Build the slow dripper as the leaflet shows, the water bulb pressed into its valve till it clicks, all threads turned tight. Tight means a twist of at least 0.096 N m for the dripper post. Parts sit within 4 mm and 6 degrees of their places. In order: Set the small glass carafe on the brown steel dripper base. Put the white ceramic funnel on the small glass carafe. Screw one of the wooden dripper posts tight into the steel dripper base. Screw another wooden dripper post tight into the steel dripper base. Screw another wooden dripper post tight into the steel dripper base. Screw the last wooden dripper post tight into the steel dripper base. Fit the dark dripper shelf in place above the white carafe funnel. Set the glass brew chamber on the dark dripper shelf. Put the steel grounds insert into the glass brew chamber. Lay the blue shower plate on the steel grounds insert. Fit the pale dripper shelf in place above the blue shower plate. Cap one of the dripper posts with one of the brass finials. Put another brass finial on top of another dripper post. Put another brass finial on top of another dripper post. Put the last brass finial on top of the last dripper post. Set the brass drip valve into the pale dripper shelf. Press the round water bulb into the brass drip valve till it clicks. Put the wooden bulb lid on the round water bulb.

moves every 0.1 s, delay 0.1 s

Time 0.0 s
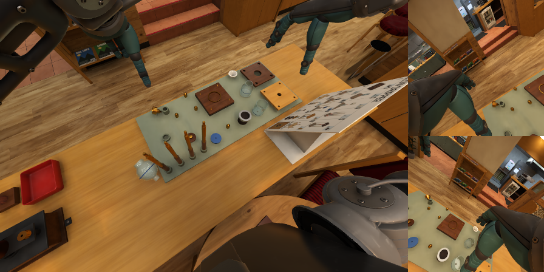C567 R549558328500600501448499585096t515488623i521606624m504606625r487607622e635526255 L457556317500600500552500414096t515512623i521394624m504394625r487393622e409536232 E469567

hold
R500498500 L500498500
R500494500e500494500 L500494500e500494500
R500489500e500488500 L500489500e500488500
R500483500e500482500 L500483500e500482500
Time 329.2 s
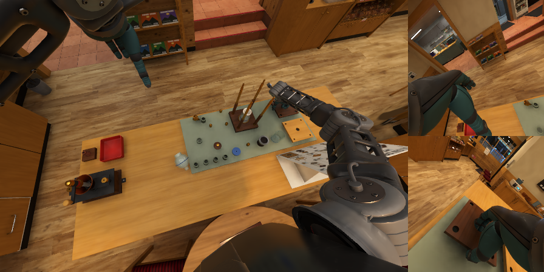C567 R626691381502600493597500525048t515514624i523577625m507578625r490540566e615602298 L462559320500600500551500414096t515512623i521394624m504394625r487393622e413539236 E469567

Rt500499500i500501500m500496500
Rt500501500i500499500m499500500
Rt501509499i500496499m499498499r500501499
Rt501518497i499492499m500494498r500500497
Rt501521496i499490499m500491498
Rr500500497
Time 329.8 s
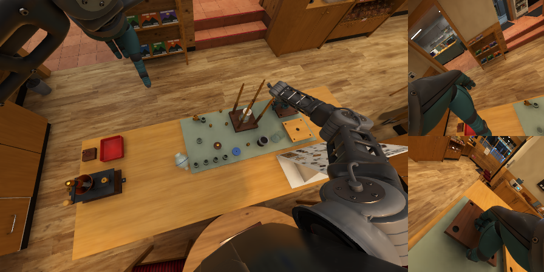C567 R626691381502600493597500525044t515516624i524575625m506576625r490540565e615602298 L462559320500600500551500414096t515512623i521394624m504394625r487393622e413539236 E469567

Rt501520496i499489498m500490498r500500497
Rr500500497
R500492500i499489498r500500497
R500479500
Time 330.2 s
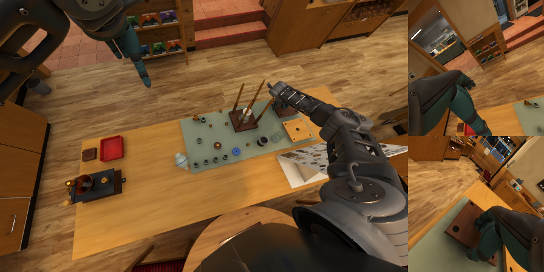C567 R626691381502600493597500525043t515516624i523575625m507575625r490540561e615602298 L462559320500600500551500414096t515512623i521394624m504394625r487393622e413539236 E469567

R500463500r500501497
R498450499500498500500
R494444497500495500500
R491443495499491500500r500501499
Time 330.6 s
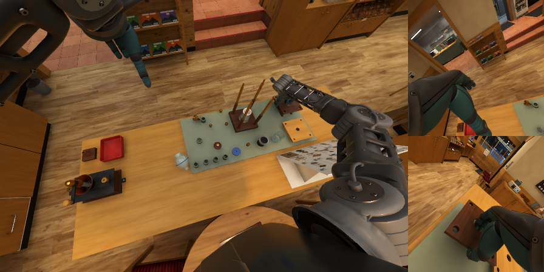C567 R625677381502600493597500526043t515517624i523575625m507575625r490541557e622594296 L462559320500600500551500414096t515512623i521394624m504394625r487393622e413539236 E469567

R487445493499488500500
R483446491500485500500
R478448488500481500500r500501499
R475450486499478500500
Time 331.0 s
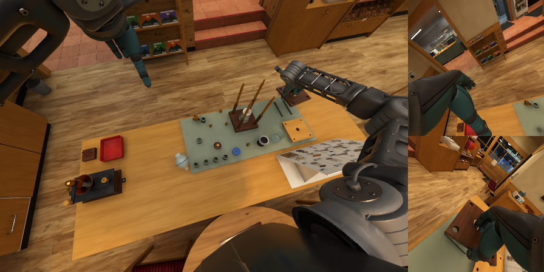C567 R619653378503600494591499542043t515517624i523575625m507575625r490542557e632578291 L462559320500600500550500414096t515512623i521394624m504394625r487393622e412539236 E469567

R472453485499475500500
R469454484500473501500
R467456483500472501500e509465479
R466457482499471501500
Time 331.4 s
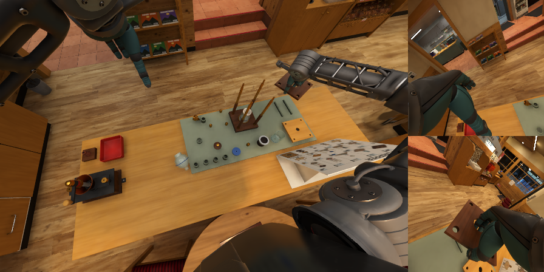C567 R608633371506600495570499571043t515517624i524575625m507575625r490543556e637559284 L462559320500600500551500414096t515512623i521394624m504394625r487393622e412539236 E469567

R464460481499471501500
R462462479500471500500
R459466478500471500500
R457469477500472501500
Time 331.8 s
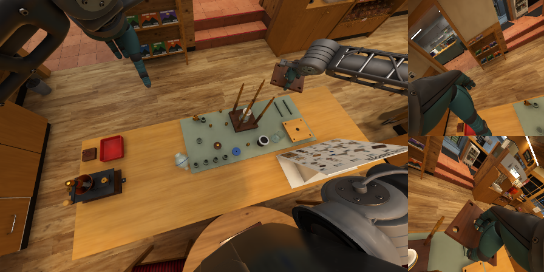C567 R592616363508600498535499594043t515517624i524575625m507575625r490543556e640548275 L462559320500600500551500414096t515512623i521394624m504394625r487393622e412539236 E469567

R457476477500473501500t503520496m499490497
R459485478500474501500
R464502481499477501500
R473519486500483500500
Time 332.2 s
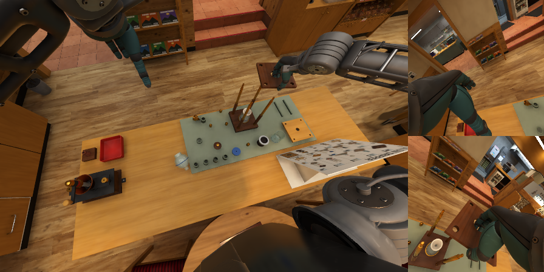C567 R574606353508600501495499600043t515517624i523575625m506575625r490543556e641544270 L462559320500600500551500414096t515512623i521394624m504394625r487393622e412539236 E469567

R484530491500490500500
R493532496500495501500
R498524499
R500512500
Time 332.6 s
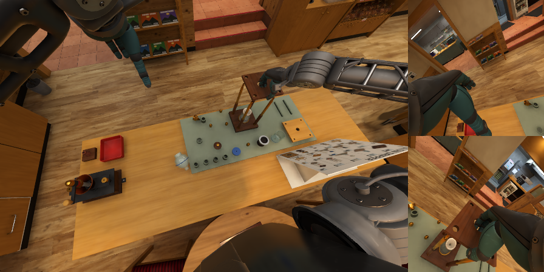C567 R566617349508600502477499597043t516517624i523575625m506575625r490543556e641546273 L462559320500600500551500414096t515512623i521394624m504394625r487393622e413539236 E469567

Rt501520496
hold
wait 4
R500500501
R500503501501499500500t500520496
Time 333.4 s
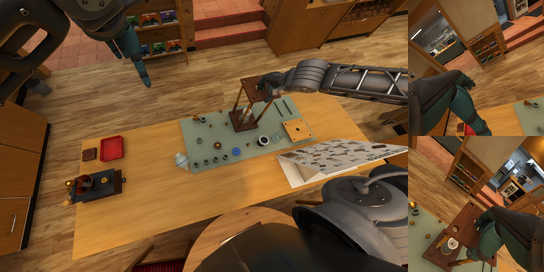C567 R566620349507600502477499597043t516517624i523575625m506575625r490543556e640547273 L462559320500600500551500414096t515512623i521394624m504394625r487393622e413539236 E469567

R500505501
R500505500
R500505500501500500500
R500505500
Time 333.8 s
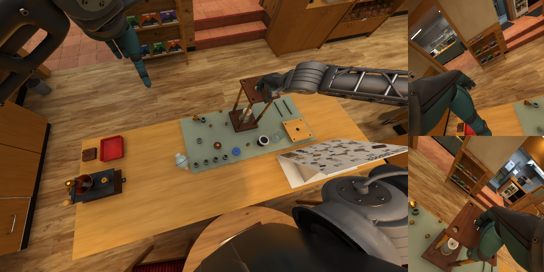C567 R566621349507600503476499597043t514517624i523575625m506575625r490543556e640547274 L462559320500600500551500414096t515512623i521394624m504394625r487393622e412539236 E469567

R500505500
R500505500
R500505500
R500505500
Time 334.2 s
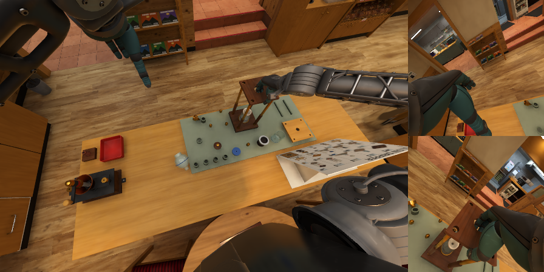C567 R566624349507600504477498597043t514517624i523575625m506575625r490543556e640548274 L462559320500600500551500414096t515512623i521394624m504394625r487393622e412539236 E469567

R500505501
R500506500
R500506500
R500505500
